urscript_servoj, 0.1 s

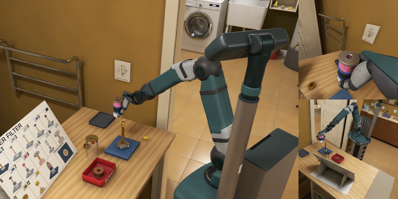R joints -2 18 115 0 45, 645 58 190, 28 44 -85, 85 -53 1, 40, tips 15 18 124, 21 74 126, 4 73 125. Torso joints 638. Base. Camera -398 858 1020, 62 -60 -50, -67 -74 5
servoj([-0.0400, 0.3092, 2.0097, -0.0041, 0.7842])
rq_move(149)
set_thumb([0.015, 0.018, 0.124])
set_index([0.021, 0.074, 0.126])
set_middle([0.004, 0.073, 0.125])
set_torso([0.638])
set_base([0.000, 0.000, 0.0000])

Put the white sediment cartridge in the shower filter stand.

servoj([-0.0627, 0.1889, 2.1255, 0.0122, 0.7785])
rq_move(188)
set_thumb([0.017, 0.037, 0.120])
set_index([0.021, 0.061, 0.123])
set_middle([0.004, 0.067, 0.123])
